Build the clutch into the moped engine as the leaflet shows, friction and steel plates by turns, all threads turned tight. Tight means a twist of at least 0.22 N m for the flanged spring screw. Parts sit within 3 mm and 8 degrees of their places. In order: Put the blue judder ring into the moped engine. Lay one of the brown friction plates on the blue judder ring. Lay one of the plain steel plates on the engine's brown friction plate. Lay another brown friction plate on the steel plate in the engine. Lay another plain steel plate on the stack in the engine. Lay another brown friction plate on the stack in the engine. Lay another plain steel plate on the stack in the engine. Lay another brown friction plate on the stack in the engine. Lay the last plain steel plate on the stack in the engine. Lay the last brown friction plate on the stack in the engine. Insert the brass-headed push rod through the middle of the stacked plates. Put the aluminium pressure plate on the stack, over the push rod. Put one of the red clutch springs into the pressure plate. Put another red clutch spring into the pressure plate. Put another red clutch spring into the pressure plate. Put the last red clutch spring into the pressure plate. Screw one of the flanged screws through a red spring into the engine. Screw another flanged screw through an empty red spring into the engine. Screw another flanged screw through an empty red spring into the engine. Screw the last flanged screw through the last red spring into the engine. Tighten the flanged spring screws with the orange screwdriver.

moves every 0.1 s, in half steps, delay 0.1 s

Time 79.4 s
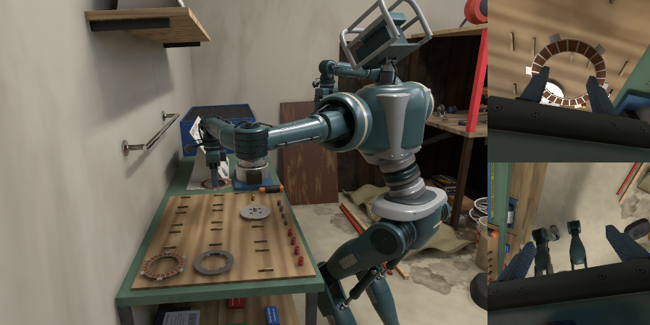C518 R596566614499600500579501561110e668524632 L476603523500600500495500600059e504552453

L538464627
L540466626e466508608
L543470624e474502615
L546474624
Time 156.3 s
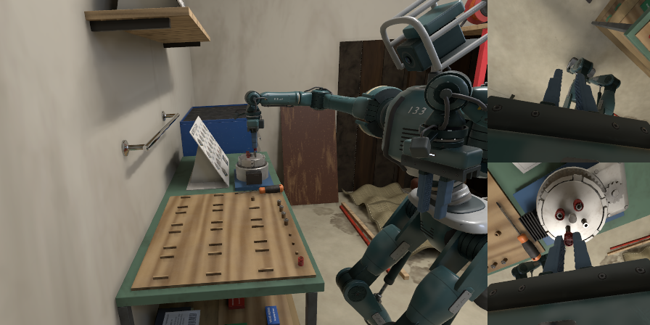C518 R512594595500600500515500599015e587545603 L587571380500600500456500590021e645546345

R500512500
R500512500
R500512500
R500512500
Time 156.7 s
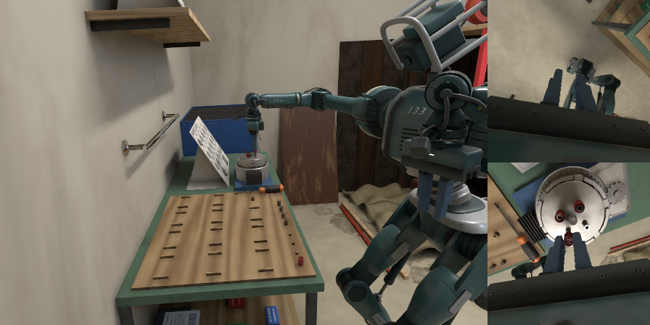C518 R512596595500600500515500599015e587545603 L587571380500600500456500590021e645546345

R500510500
R500510500
R500512500
R500512500
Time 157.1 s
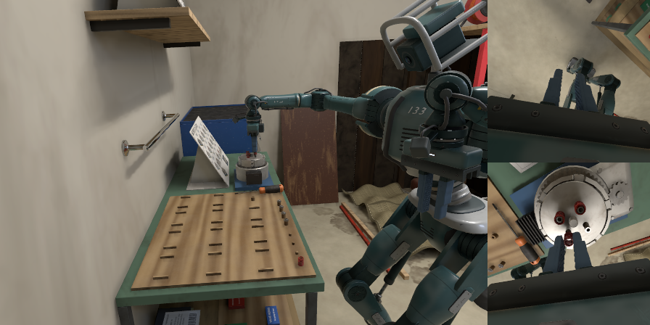C518 R512598595500600500515500599015e587546603 L587571380500600500456500590021e645546345

R502510499
R502508499
hold
hold
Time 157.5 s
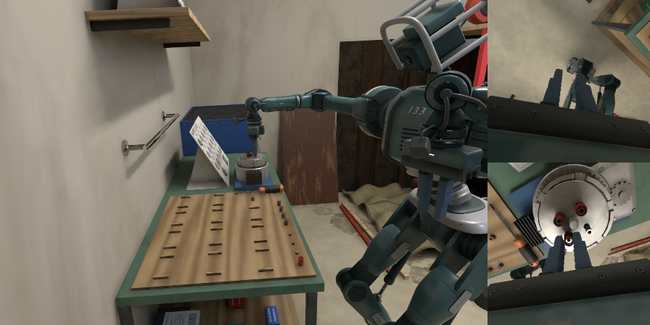C518 R512601595500600500515500599015e587546604 L587571380500600500456500590021e645546345

hold
R500500500500500500510
R500500500500500500507
hold
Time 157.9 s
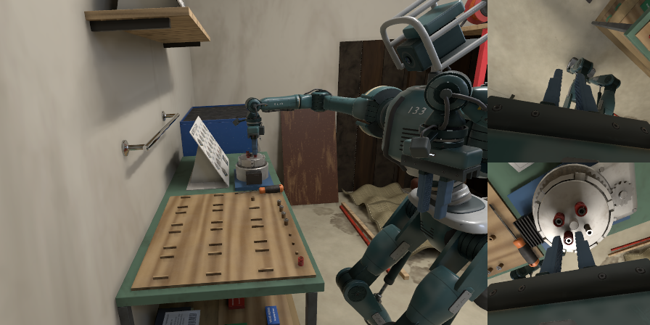C518 R512601595500600500515500599022e587546604 L587571380500600500456500590021e645546345

hold
R501488494
R501464483e499486498
R505460455500500500510e499484498
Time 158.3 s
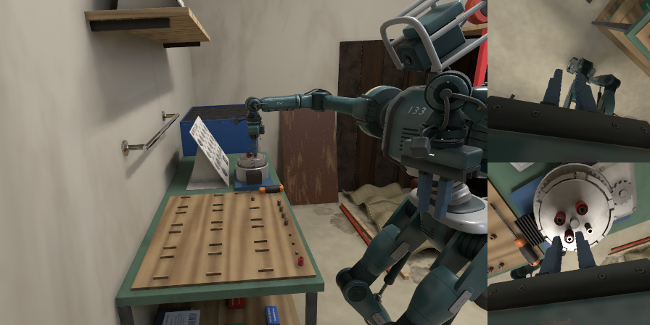C518 R512599594500600500515500599022e587546604 L587571380500600500456500590021e645546345

R512478417500498500500e492490495
R517498391500496500500e489494493
R519502378500494500500
R518504374
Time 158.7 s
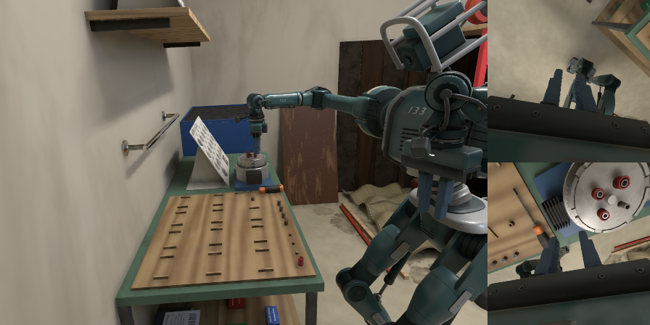C518 R515595572500600500512500599032e585544602 L587571380500600500456500590021e645546345

R518510374500496500500
R518516374499496498500
R518518374499494498500
R518520374e448490454
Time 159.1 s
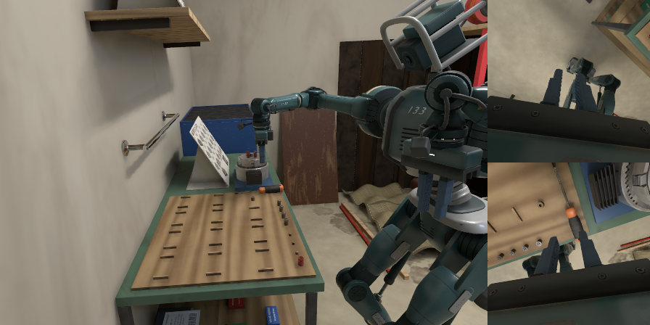C518 R519598545500600501509499600032e575543595 L587571380500600500456500590021e645546345

R518520374498496501500
R518520376498494501500
R518520376
R518520374500496500500
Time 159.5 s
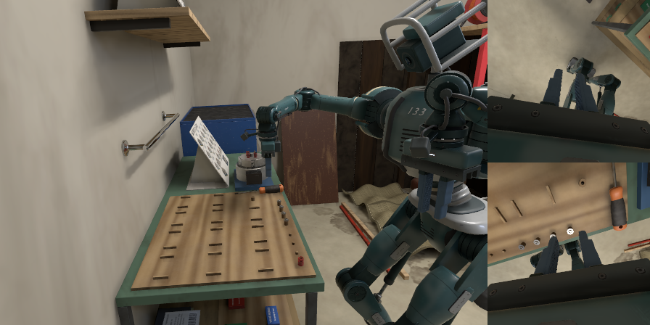C518 R522602522500600500506500600032e566542586 L587571380500600500456500590021e645547345

R518520374500496500500
R517522375498494501500
R518522376497494499500e457502400
R518520376
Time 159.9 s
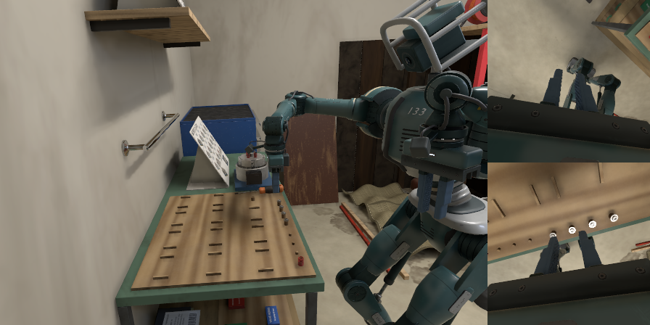C518 R526606494500600500503500600032e554544567 L587571380500600500456500590021e645547345

R517520375500496500500
R518522374500494500500
R518522374498494501500
R518522376498496501500
